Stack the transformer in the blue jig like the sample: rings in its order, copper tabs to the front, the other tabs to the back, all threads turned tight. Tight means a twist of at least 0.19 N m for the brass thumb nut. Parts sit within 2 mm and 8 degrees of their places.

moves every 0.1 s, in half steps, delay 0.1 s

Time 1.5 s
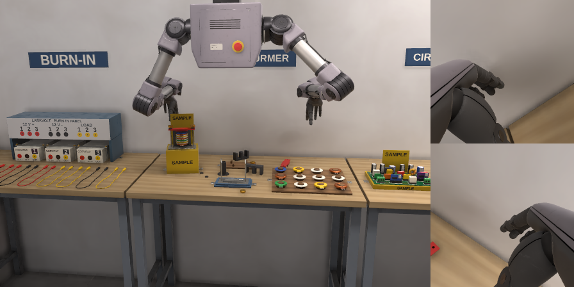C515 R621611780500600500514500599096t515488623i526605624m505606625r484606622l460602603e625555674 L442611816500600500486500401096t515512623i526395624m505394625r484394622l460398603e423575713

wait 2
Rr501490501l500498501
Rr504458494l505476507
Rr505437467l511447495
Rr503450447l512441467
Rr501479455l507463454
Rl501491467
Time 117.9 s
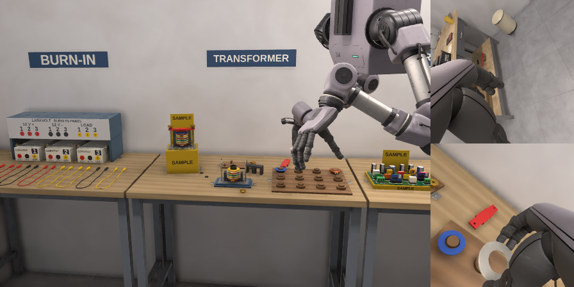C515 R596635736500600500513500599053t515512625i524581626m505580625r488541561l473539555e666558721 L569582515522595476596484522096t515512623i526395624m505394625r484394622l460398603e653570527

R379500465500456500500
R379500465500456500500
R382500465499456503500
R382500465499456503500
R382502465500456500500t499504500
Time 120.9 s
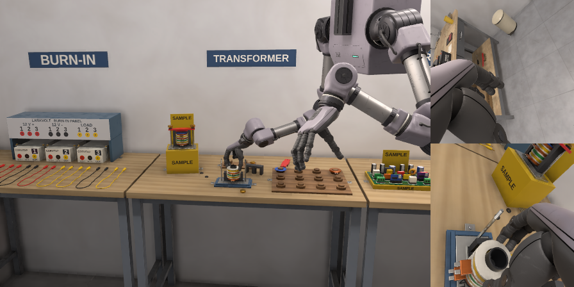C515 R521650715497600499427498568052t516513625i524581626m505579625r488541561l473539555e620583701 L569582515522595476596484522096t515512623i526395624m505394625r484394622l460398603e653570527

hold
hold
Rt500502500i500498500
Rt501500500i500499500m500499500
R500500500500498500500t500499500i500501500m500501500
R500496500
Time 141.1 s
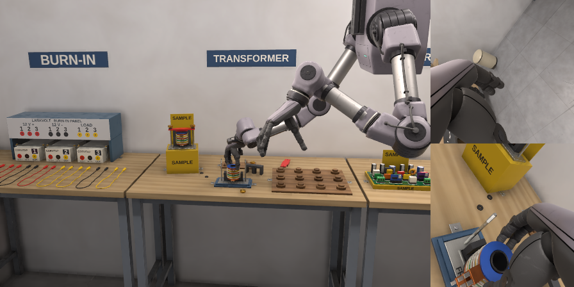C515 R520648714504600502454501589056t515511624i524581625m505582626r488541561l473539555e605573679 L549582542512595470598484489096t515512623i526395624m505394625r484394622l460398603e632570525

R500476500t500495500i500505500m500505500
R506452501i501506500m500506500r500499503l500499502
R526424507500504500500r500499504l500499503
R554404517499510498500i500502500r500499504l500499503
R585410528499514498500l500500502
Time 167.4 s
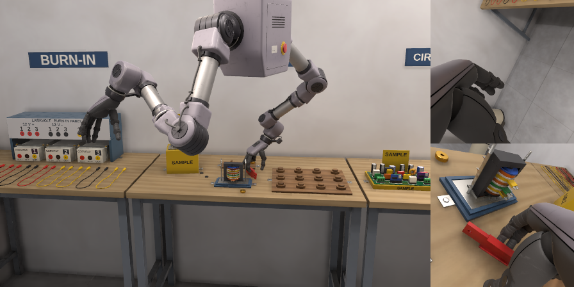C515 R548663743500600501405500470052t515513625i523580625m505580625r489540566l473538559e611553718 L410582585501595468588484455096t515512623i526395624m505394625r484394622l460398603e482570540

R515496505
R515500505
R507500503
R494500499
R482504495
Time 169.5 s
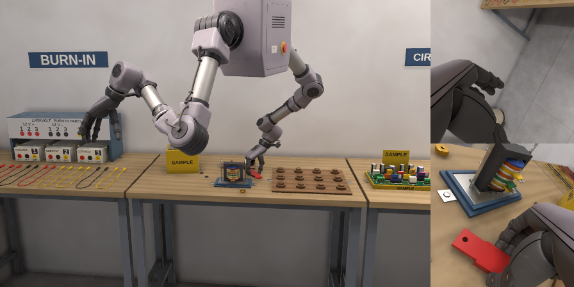C515 R547668743500600500405500469031t515523625i522569625m505569625r489540566l473538559e607559715 L410582585501595468588484455096t515512623i526395624m505394625r484394622l460398603e482570540

Rt503531489i499485495m500487494r500500497l500500497
Ri499484496m500485495r500500497
R500496500r500500497l500500498
R500476500r500500497l500500498
R500452500500498500500i499483495m500485494r500501497l500500498
R490422492501488502500
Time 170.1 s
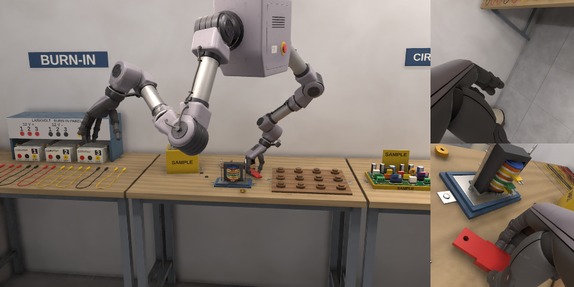C515 R547666743500600499405500469029t515525624i522569625m505569625r489540560l473538555e608557716 L410582585501595468588484455096t515512623i526395624m505394625r484394622l460398603e482570540

R476400478500472500500r500501498l500501498
R455394453500448500500
R436396432498426501500r500501498l500501498
R428420423498416501500
R426446424500414500500
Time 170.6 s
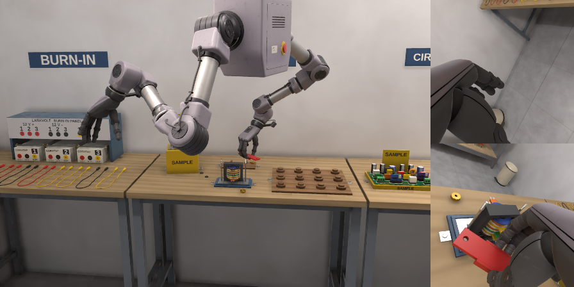C515 R538640733500600500423500436029t515525624i522569625m505569625r488542557l473539552e613541729 L410582585501595468588484455096t515512623i526395624m505394625r484394622l460398603e482570540

R431472428500420500500r500501499l500501499
R436490435498426501500
R453502454497448499500
R472506475499472498500
R489518490499488498500
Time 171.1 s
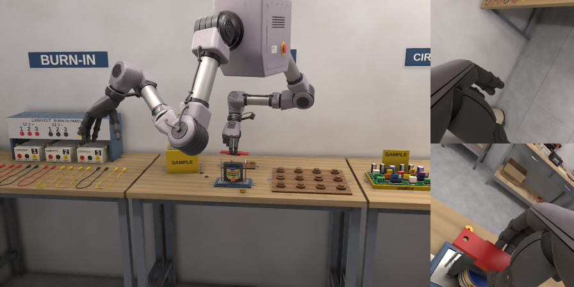C515 R522633716499600500477500403029t515525624i522569625m505569625r488543555l472540551e595571708 L410582585501595467588484455096t515512623i526395624m505394625r484394622l460398603e482570540

R497530495
R498524497
hold
hold
R500500500
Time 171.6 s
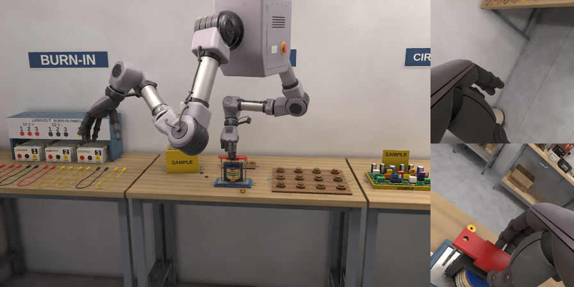C515 R520638714500600500485500401029t515525624i522569625m505569625r488543555l472540551e589576702 L410582585501595468588484455096t515512623i526395624m505394625r484394622l460398603e482570540

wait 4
R498500501
hold
R500500500
hold
R502500499500498500500
R503502501
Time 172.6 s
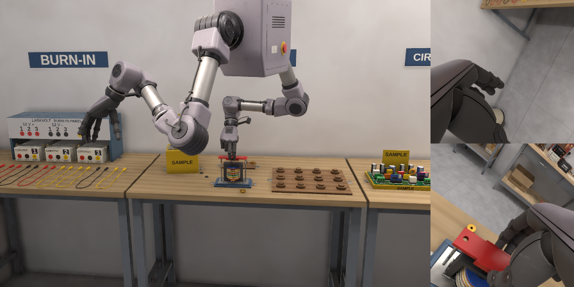C515 R520638714500600500485500401029t515525624i522569625m505569625r488543555l472540551e589576702 L410582585501595468588484455096t515512623i526395624m505394625r484394622l460398603e482570540

R503504501502498499500
R503508501
R500510500
R500510500
R500510500
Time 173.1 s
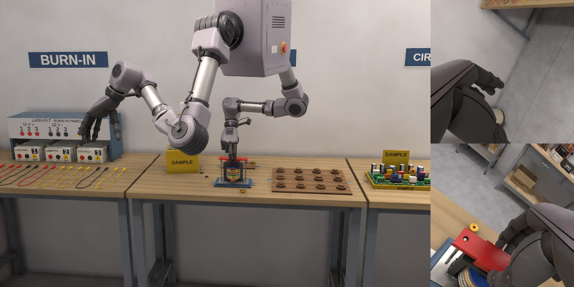C515 R520639714501600500487500401029t515525624i522569625m505569625r488543555l472540551e588576700 L410582585501595468588484455096t515512623i526395624m505394625r484394622l460398603e482570540

R500510500
R500508500
R500510500
R500510500
R500510500
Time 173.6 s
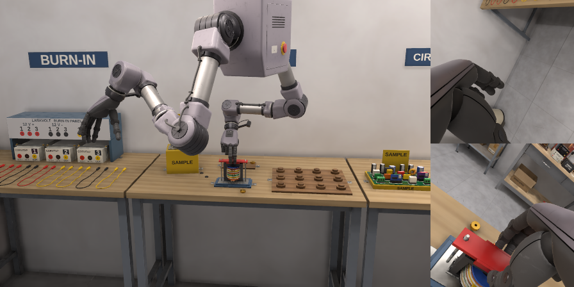C515 R520642714501600500487500401029t515525624i522569625m505569625r488543555l472540551e586577699 L410582585501595468588484455096t515512623i526395624m505394625r484394622l460398603e482570540

R500508500
hold
hold
Rt502518495i499490497m500491497
R500500500500498500500t500503500i500498500m500498500
Rt500499500i500501500m500501500
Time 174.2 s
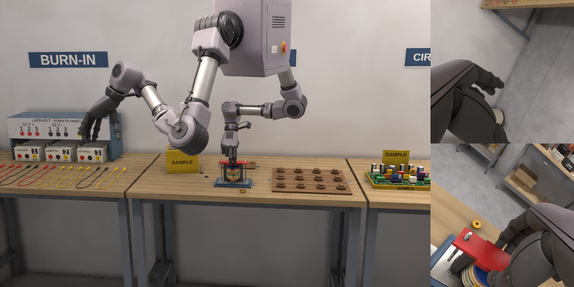C515 R520644714501600500487500401029t515525624i522569625m505569625r488543555l472540551e586577699 L410582585501595468588484455096t515512623i526395624m505394625r484394622l460398603e482570540

hold
R500500500500498500500i500501500m500501500
R500496500t500500499i500501500m500501500
R500478500t500497500i500504500m500504500
R500462500t500492500i501507500m500507500r500498504l500499503
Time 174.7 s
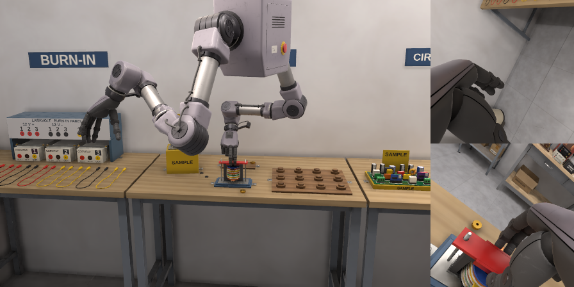C515 R520643714500600500489500401034t515522624i523571626m505571625r488543555l472540551e586578699 L410582585501595468588484455096t515512623i526395624m505394625r484394622l460398603e482570540

R500464500t500493500r500499505l500499504
R500474500t500497500i500503500m500503500r500499505l500499505
Rr500499506l500499505
Rr500499505l500499504
R500500500r500499504l500499503
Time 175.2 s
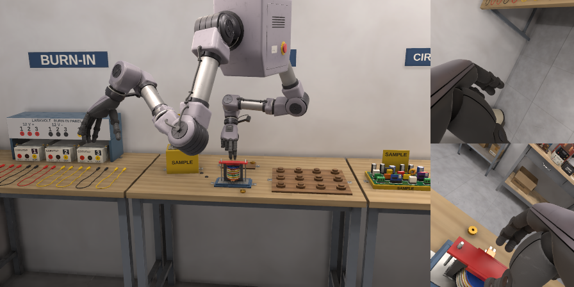C515 R520636714501600500489500401047t515516624i523578626m505578625r489541562l473538556e589576702 L410582585501595468588484455096t515512623i526395624m505394625r484394622l460398603e482570540

hold
hold
Rt500497501i500504501m500495498
Rt500489502i501513502m500480487
Rt500479501i501518501m500472472
Rt500477498i502521498m500474459
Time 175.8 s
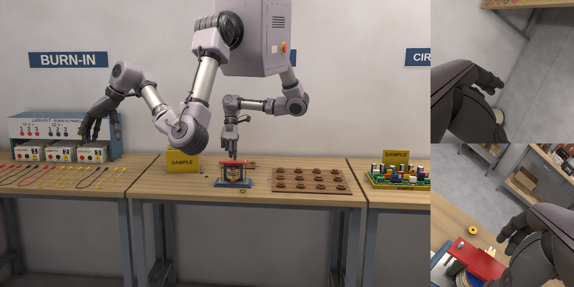C515 R520636714501600500489500401052t515508626i524587627m505563617r489540566l473537559e589575702 L410582585501595468588484455096t515512623i526395624m505394625r484394622l460398603e482570540

Rt500483497m500487465
Rm500496480
Ri500502499m500499492
Rt501499500
R500498500t501501500i500499500m500500499
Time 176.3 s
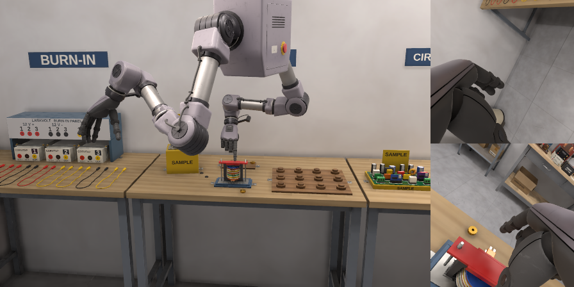C515 R520636714501600500489500401070t514488623i526603625m505543575r489540566l473537559e589575702 L410582585501595468588484455096t515512623i526395624m505394625r484394622l460398603e482570540

R497488502500508500500t501505501i500497500
R491480508500520500500t500508502i500495500
R483486521499542498500t500511501i500494499
R472496530499566498500t500511500i500497498
R465500537499588498500t500507499i500498498
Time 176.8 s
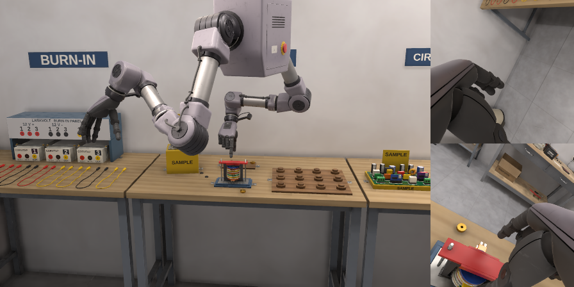C515 R517633717502600500465500406054t515498626i525592627m505544574r489540566l473537559e592572707 L410582585501595468588484455096t515512623i526395624m505394625r484394622l460398603e482570540

R458500545496602498500t500506496i500497497
R455500548496608498500t500507491i500493493
R455500548497610499500t500509487i500491488
R453502545498610501500t500510487i500491486
R454502547498610501500t500510492i500491491
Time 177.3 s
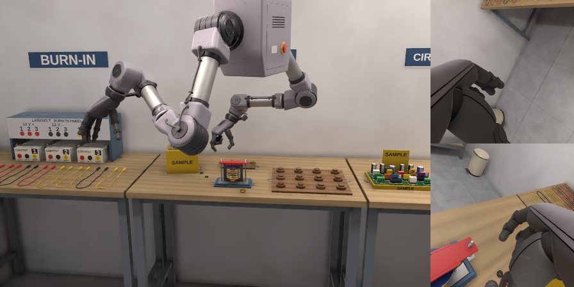C515 R506633729502600494403501475035t516512614i524581616m505544574r489540566l473537559e599568708 L410582585501595468588484455096t515512623i526395624m505394625r484394622l460398603e482570540

R454500547498610501500t500504497i500496496
R456500546498608501500t500503499i500496499
R456500546499608503500t500503500
R456500546499608503500t500508499i499494499m500500498r500500498l500500498
R455500544499610503500t500501500i500498500m500500499r500500501l500500501
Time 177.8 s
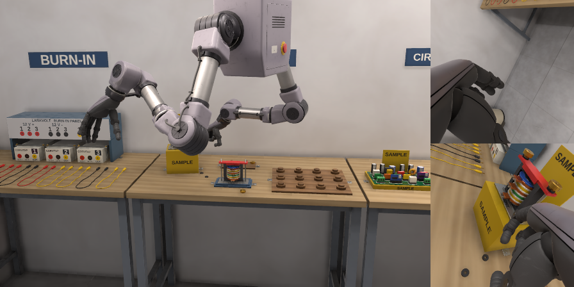C515 R493633742493599492429501570023t516520608i523573609m505544574r489540566l473537559e584580685 L410582585501595468588484455096t515512623i526395624m505394625r484394622l460398603e482570540

R454500542501606502500t500503499i500496499r500500499l500500499
R459500536501594502500t500497501i500502501m500500501r500500501l500500501
R468500531503576501500i500502501
R480502520502550499500
R488510510502526499500t500499500
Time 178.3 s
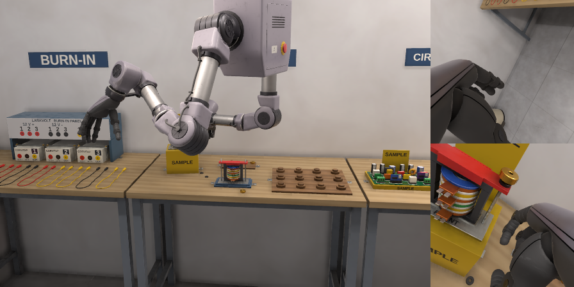C515 R483633753487599500506500600021t516521609i523572610m505544574r489540566l473537559e554585678 L410582585501595468588484455096t515512623i526395624m505394625r484394622l460398603e482570540

R497540502500512500500
R500568500
R500588500
R498594501
R500596500
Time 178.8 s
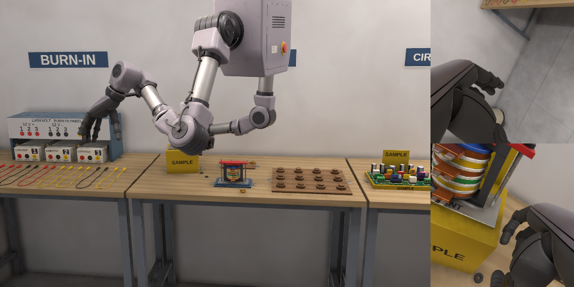C515 R482647754488599501514500599022t516521609i523572610m505544574r489540566l473537559e549585680 L410582585501595468588484455096t515512623i526395624m505394625r484394622l460398603e482570540

R502594499
R502576499
R499550498
R500526500
hold
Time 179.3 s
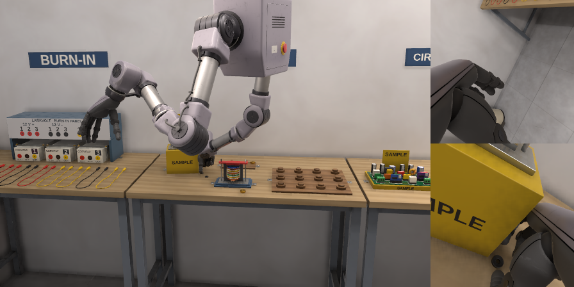C515 R482669754488599502514500599022t516521609i523572610m505544574r489540566l473537559e544585685 L410582585501595468588484455096t515512623i526395624m505394625r484394622l460398603e482570540

hold
hold
R503510501t500502500i500498500
R503518505501500497500t500506500i500495500
R503514505t500505500
R499506503i500495500
